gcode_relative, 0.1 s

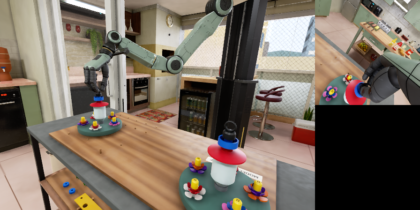R 739 37 218, 0 0 -100, 79 62 0, 16, tips 20 39 148, 31 75 150, 8 72 150, -13 48 80. Base. Camera 725 826 345, -33 -91 -26, -94 33 3

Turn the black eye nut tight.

G91 G1 X0.0 Y0.0 Z0.0 A0.0 B0.0 C0.0 S8.4
M100 (thumb) -0.1 1.0 0.0
M100 (index) 0.0 -1.1 0.0
